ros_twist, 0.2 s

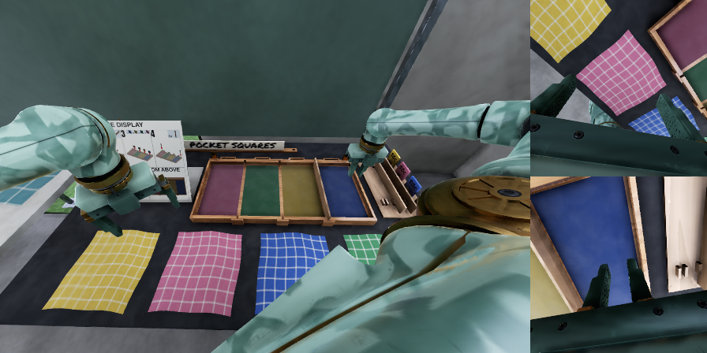R 306 -585 895, 0 0 -100, -59 -81 1, 24. L 440 52 1032, 0 0 -100, 0 -100 0, 110. Base. Head -35 48. Camera 126 -46 1384, 55 -38 -74, -58 -82 0

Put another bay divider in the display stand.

right_twist: {linear: {x: -0.083, y: -0.152, z: 0.007}, angular: {x: 0.00, y: 0.00, z: 0.00}}
right_gripper: {position: 0.024}
left_twist: {linear: {x: 0.000, y: 0.000, z: 0.000}, angular: {x: 0.00, y: 0.00, z: 0.00}}
left_gripper: {position: 0.110}
cmd_vel: {linear: {x: 0.000, y: 0.000}, angular: {z: 0.00}}
head: {pan: 0.00, tilt: 0.00}
